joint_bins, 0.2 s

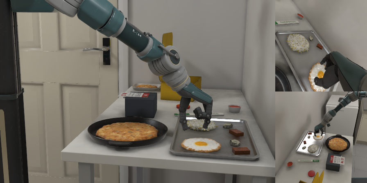R joints 50 65 -86 88 46 -24 39, 534 -328 57, 0 0 -100, 98 18 0, 30, tips 15 15 124, 15 78 125, 6 43 74, -10 40 66, -21 39 60. Torso joints 854. Base. Camera 287 -1330 369, 7 98 -20, 100 -7 0

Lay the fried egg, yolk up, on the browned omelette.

126 126 128 125 127 130 128 81 128 128 128 128 128 128 128 128 128 128 128 128 128 128 128 128 128 128 128
